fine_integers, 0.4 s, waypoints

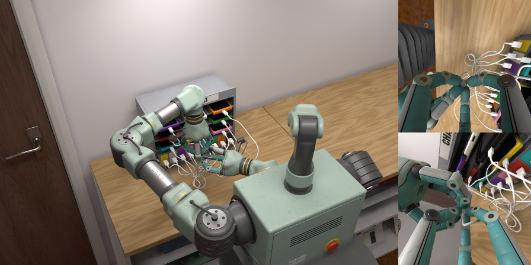R 472 53 174, 78 62 -12, -14 -2 -99, 1, tips 0 -13 145, 6 4 145, -3 5 145. L 487 63 174, -10 0 -99, 78 62 -8, 13, tips 0 15 132, 14 -7 133, -12 -6 133. Base. Camera -544 495 1253, 69 -30 -66, -42 -91 -3
47157,5335,17447,-15278,8112,-6141,131,0,-1277,14535,611,439,14523,-339,456,14488,48651,6310,17376,-13226,-27460,726,1334,0,1450,13166,1442,-722,13268,-1205,-581,13270,0,0,0

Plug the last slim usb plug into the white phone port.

47906,4717,17918,-15154,8832,-6820,4883,0,2227,11932,-3185,-1855,10125,3361,-1942,10089,49302,9367,19733,-13569,-27278,696,2060,0,1948,13204,1819,-940,13278,-1577,-827,13240,12,-3,-2
